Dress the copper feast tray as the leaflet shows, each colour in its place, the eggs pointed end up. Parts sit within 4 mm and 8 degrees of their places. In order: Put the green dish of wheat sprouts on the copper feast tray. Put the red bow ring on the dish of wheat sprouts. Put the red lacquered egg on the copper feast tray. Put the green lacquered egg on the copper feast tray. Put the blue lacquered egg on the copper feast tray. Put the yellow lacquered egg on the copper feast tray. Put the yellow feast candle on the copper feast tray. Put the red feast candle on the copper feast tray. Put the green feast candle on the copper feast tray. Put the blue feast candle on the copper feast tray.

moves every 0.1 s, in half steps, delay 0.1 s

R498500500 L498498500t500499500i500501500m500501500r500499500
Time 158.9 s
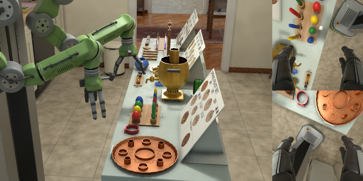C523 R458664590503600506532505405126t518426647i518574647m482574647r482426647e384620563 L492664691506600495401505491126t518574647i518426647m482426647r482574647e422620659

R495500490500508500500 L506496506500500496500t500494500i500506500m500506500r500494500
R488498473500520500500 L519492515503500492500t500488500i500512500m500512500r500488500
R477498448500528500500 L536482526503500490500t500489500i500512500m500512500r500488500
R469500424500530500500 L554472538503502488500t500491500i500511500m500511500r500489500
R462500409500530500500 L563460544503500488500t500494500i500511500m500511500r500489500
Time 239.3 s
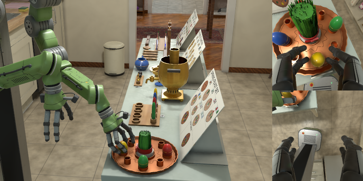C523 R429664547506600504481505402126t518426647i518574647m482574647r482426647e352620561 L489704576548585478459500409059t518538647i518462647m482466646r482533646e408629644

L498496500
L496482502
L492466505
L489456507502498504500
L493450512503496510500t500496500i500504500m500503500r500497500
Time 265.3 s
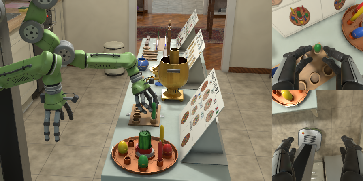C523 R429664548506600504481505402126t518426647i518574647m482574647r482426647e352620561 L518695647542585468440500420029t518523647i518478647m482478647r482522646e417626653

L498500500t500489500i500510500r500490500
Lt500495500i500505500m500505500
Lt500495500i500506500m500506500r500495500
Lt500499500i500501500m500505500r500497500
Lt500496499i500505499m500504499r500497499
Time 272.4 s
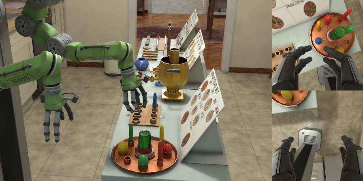C523 R429664547506600504481505402126t518426647i518574647m482574647r482426647e352620561 L504671607525596486453500412029t518522647i518477646m482477646r482524646e416615645

L539490601502490500500t500502501m500499501
L529500602500490498500
L523506604498490494500
L515512605499490492500m500499500
L511518605499490492500
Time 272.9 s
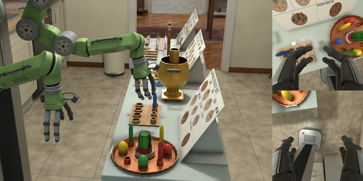C523 R429664548506600504481505402126t518426647i518574647m482574647r482426647e352620561 L514670634526596488462499408028t518523647i518478646m482478647r482522646e422614649

L507522605499490490500
L505526603499490486500
L503536600497490484500
L501544594495488482500
L503548574496488478500
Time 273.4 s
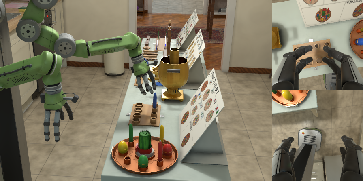C523 R429664548506600504481505402126t518426647i518574647m482574647r482426647e352620561 L517677663536592488470499405028t518523647i518478646m482478646r482522646e419618654

L502552550496488476500
L506550525497492482500
L508546505501496490500
L508540497
L508534495
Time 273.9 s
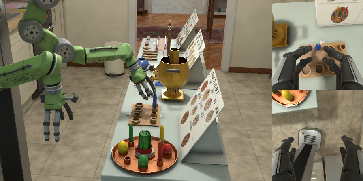C523 R429664548506600504481505402126t518426647i518574647m482574647r482426647e352620561 L519690675551585488478500403028t518523647i518478646m482478646r482522646e416624655

L506520496
L500508498
hold
hold
hold
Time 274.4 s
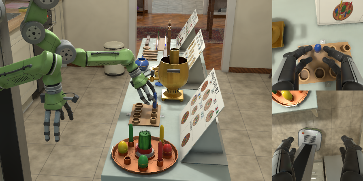C523 R429664548506600504481505402126t518426647i518574647m482574647r482426647e352620561 L521695674551585489478500402028t518523647i518478646m482478646r482522646e417626656

Lt500498499i500502500m500502500r500498500
L496498500t500496499i500504499m500504499r500497499
Lt500493498i500509498m500509498r500492498
Lt500496500i500503500m500504500r500497500
Lt500497501i500503501m500503501r500493501
Lt500498501i500502501m500502501r500499501
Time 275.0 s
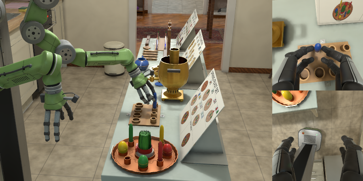C523 R429664548506600504481505402126t518426647i518574647m482574647r482426647e352620561 L520695674551585489478500402017t518517646i518483646m482484646r482517645e417626656

Lt500496501i500503501m500504501r500497501
Lt500499500i500501500m500501500r500500501
Lt500496498i500505498m500505498r500495498
Lt500494497i500511495m500509496r500490496
Lt500491496i500513494m500511495r500488495
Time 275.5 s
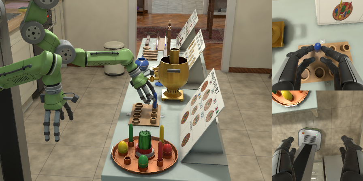C523 R429664548506600504481505402126t518426647i518574647m482574647r482426647e352620561 L520695674551585489478500402015t518515647i518484647m482487646r482515647e417626656

L500496500
L500484500t500491497i500513496m500505498r500494498
L498468498
L498460498
L500456494500502500500i500513495
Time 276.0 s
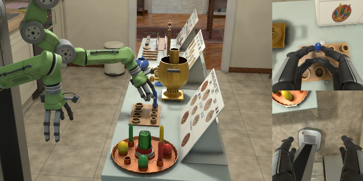C523 R429664548506600504481505402126t518426647i518574647m482574647r482426647e352620561 L520692674552585489478500402013t518514646i518485646m482493643r482506643e417625655

L506454478498506500500
L511452457498510500500
L517450433500512500500e503492492
L518450415500510500500e503494488
L515456407500508500500
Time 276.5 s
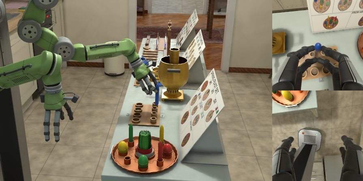C523 R429664548506600504481505402126t518426647i518574647m482574647r482426647e352620561 L523679665551585485472500404013t518514646i518486646m482493643r482506643e417622654

L511456403500508500500
L507460400498510500500
L503462400498510500500
L497466400498508500500
L493468401498508500500
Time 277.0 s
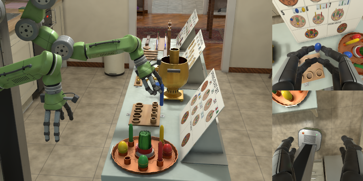C523 R429664548506600504481505402126t518426647i518574647m482574647r482426647e352620561 L526668638550585482465500406013t518514646i518486646m482493643r482506643e418619650

L489470399500508500500
L483474399500508500500
L477476398498508500500
L469480400498508500500
L463484401498508500500
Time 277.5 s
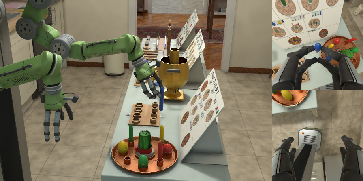C523 R429664548506600504481505402126t518426647i518574647m482574647r482426647e352620561 L523661610548585479458501409013t518514646i518486646m482493643r482506643e419616646

L457488405498508500500
L450494408500508500500
L442502412500508500500
L436510415498510502500
L431520421498510502500
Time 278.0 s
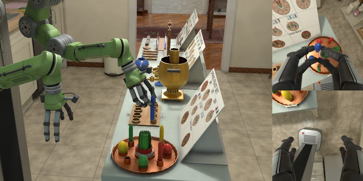C523 R429664547506600504481505402126t518426647i518574647m482574647r482426647e352620561 L510659584547585476452501412013t518514646i518486646m482493643r482506643e417615641

L429534433498510500500
L430546441498510500500
L435562455500510500500
L446574468500510500500
L463578481498510500500
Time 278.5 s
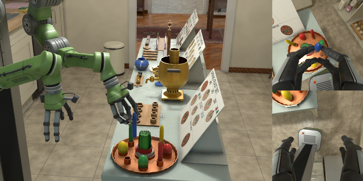C523 R429664547506600504481505402126t518426647i518574647m482574647r482426647e352620561 L492670566544585471445501417013t518514646i518486646m482493643r482506643e412618641

L481568491498508500500
L490554499
L496540502
L500522500
L500508502
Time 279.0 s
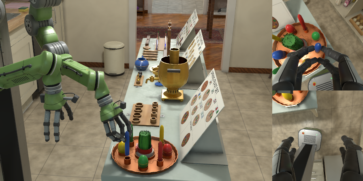C523 R429664547506600504481505402126t518426647i518574647m482574647r482426647e352620561 L487687563543585469441500420013t518514646i518486646m482493643r482506643e410623641

hold
hold
hold
L498502502
L500508502
L500512502
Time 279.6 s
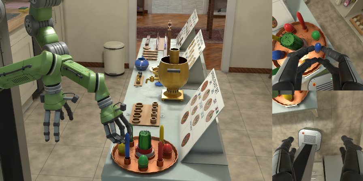C523 R429664547506600504481505402126t518426647i518574647m482574647r482426647e352620561 L487688564543585469441500420013t518514646i518486646m482493643r482506643e410623641

L500514500
L498518500
L498524500
L498524502
L498518502
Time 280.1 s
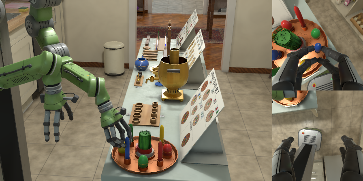C523 R429664547506600504481505402126t518426647i518574647m482574647r482426647e352620561 L487693563543585469441500420013t518514646i518486646m482493643r482506643e411625641

L498510502
hold
hold
Lt500495498i500507498m500503499r500498499
Lt499500500i500501500m500501500r500499500
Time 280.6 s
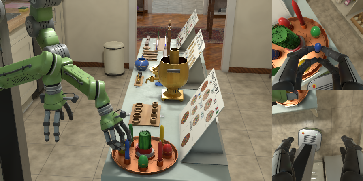C523 R429664547506600504481505402126t518426647i518574647m482574647r482426647e352620561 L487696564543585469441500420014t518515647i518485647m482493644r482506643e411625640

Lt500501500i500499500m500499500r500501500
Lt500502500i500498500m500498500r500502500
Lt500502500i500498500m500497500r500503500
Lt500503500i500497500m500497500r500503500
L500498500t500508500i500492500m500488502r500512502
Lt500513500i500487500m500482502r500519502
Lm500482502r500518502
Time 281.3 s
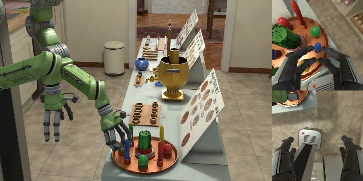C523 R429664547506600504481505402126t518426647i518574647m482574647r482426647e352620561 L487696564543585469441500420022t518520647i518481647m482488644r482511644e411625640

Lr500513501
Lm500494501
Lr500503501
L498492502
L494478504m500499500
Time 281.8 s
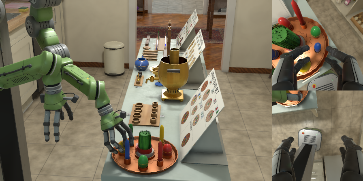C523 R429664547506600504481505402126t518426647i518574647m482574647r482426647e352620561 L487696564543585469441500420044t518530647i518470647m482471646r482530646e411625640

L491466507
L489460509500498500500
L486456521500494500500
L479454541500490500500
L476454562500486500500
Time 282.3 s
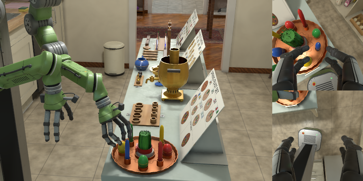C523 R429664547506600504481505402126t518426647i518574647m482574647r482426647e352620561 L485687566544585469442500419045t518531647i518470647m482470647r482530647e408623644

L472456580500486500500
L472460588500488500500e446488560
L473464592500488500500
L477468593500488500500
L480470589502488500500
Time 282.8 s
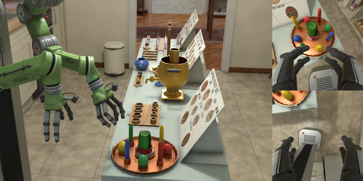C523 R429664548506600504481505402126t518426647i518574647m482574647r482426647e352620561 L478676587547584474452499412045t518531647i518470647m482470647r482530647e395619659

L482474581502488500500
L485480569502488500500
L490486553502488500500
L493490538502488500500
L496494522502492500500
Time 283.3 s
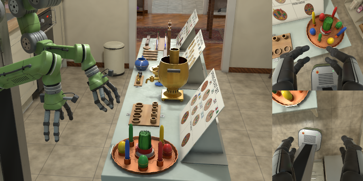C523 R429664548506600504481505402126t518426647i518574647m482574647r482426647e352620561 L473669607549584479461499408045t518531647i518470647m482470647r482530647e381617667

L499498508502496500500
hold
L500500500
hold
hold
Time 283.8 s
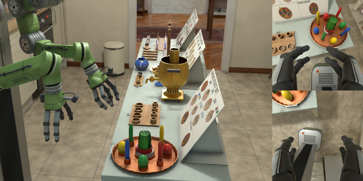C523 R429664548506600504481505402126t518426647i518574647m482574647r482426647e352620561 L473668610550585481465500406045t518531647i518470647m482470647r482530647e380618667

hold
hold
hold
hold
L500500500
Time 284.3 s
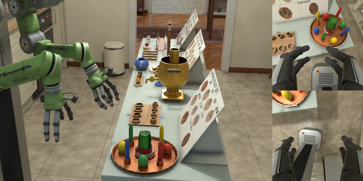C523 R429664548506600504481505402126t518426647i518574647m482574647r482426647e352620561 L473668610550585482465500406045t518531647i518470647m482470647r482530647e380618667

hold
hold
hold
hold
hold
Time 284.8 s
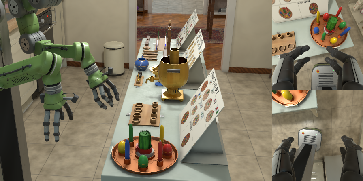C523 R429664548506600504481505402126t518426647i518574647m482574647r482426647e352620561 L473668610550585482465500406045t518531647i518470647m482470647r482530647e380618667

done
